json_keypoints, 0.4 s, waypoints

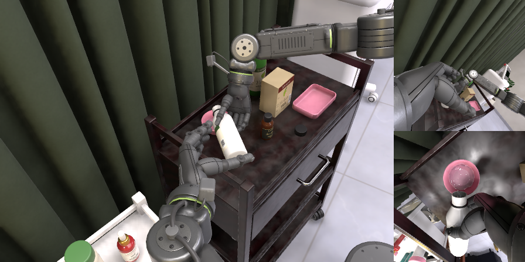R 616 34 802, -13 95 -30, -5 -31 -95, 40, tips 18 10 105, 17 63 105, 2 62 110, -11 61 102, -24 51 92. L 489 226 1013, -26 -95 -18, -97 26 -1, 80, tips 13 7 104, 18 -86 105, 4 -86 105, -11 -86 102, -23 -84 88. Camera 296 541 1440, 42 -53 -73, -83 -55 -8
{"right": {"points": [631.0, -79.6, 838.4, 617.3, 43.1, 830.9, 614.0, 24.6, 774.0], "thumb": [18.2, 10.0, 104.8], "index": [17.4, 62.7, 105.2], "middle": [2.3, 62.3, 109.7], "ring": [-10.8, 60.6, 101.6], "little": [-23.5, 50.8, 91.8]}, "left": {"points": [520.0, 340.4, 1034.2, 441.1, 239.4, 1012.5, 537.5, 213.4, 1013.1], "thumb": [12.9, 6.6, 104.2], "index": [17.6, -86.0, 105.3], "middle": [3.5, -85.7, 105.2], "ring": [-10.7, -86.2, 102.1], "little": [-23.2, -83.9, 87.9]}}

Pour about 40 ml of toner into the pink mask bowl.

{"right": {"points": [631.0, -79.7, 838.6, 616.8, 40.7, 824.1, 614.3, 26.9, 781.4], "thumb": [17.0, 50.0, 91.9], "index": [17.2, 45.2, 100.4], "middle": [3.9, 37.6, 99.9], "ring": [-10.3, 57.1, 100.9], "little": [-23.5, 50.7, 91.8]}, "left": {"points": [520.0, 340.4, 1034.3, 441.0, 239.5, 1012.6, 537.5, 213.4, 1013.1], "thumb": [13.1, 7.4, 104.8], "index": [17.7, -86.1, 105.6], "middle": [3.6, -85.9, 105.2], "ring": [-10.6, -85.7, 102.0], "little": [-23.1, -85.3, 86.9]}}
